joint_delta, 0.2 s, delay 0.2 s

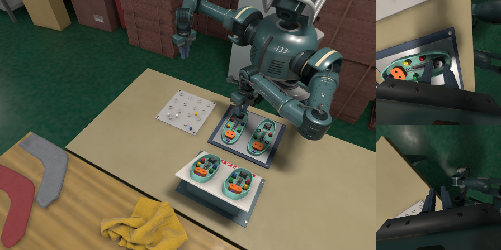R joints 95 83 -76 127 -77 105 -45, 320 -338 118, -1 0 -100, -100 -2 1, 15. L joints 96 31 -91 128 96 -89 1, 309 75 52, 0 1 -100, -100 9 0, 25. Torso joints 262. Base. Camera 948 561 897, -37 -52 -77, -81 59 -1

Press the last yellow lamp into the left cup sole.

L517385521304526473422493 B500500500
